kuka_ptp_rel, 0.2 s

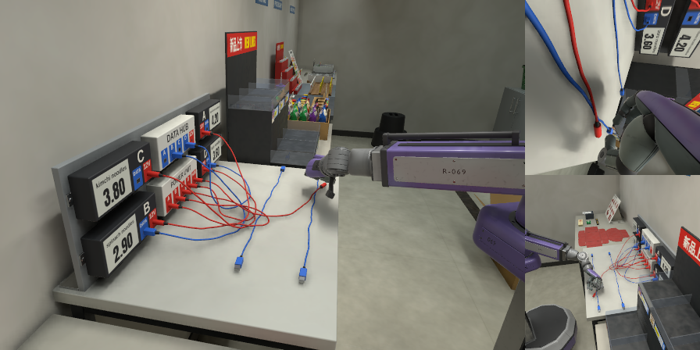R joints 48 78 9 -60 -46 11, 337 -538 882, -58 -54 -60, 69 -72 -2, 5, tips 18 31 104, 18 65 104, 6 36 87, -9 31 79, -18 32 70. Torso joints 618. Base. Camera 763 487 1354, -19 -90 -39, -98 20 2

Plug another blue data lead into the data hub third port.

PTP_REL {A1 1.51, A2 -1.58, A3 6.3, A4 -0.42, A5 1.50, A6 0.20}
GRIP(0.0)
SET_thumb({thumb_x 0.0, thumb_y 4.1, thumb_z -2.0})
SET_index({index_x 0.6, index_y -3.5, index_z -1.3})
SET_middle({middle_x 0.1, middle_y -1.4, middle_z -2.7})
SET_ring({ring_x 1.1, ring_y -0.7, ring_z -3.4})
SET_little({little_x 0.4, little_y -0.4, little_z -2.6})
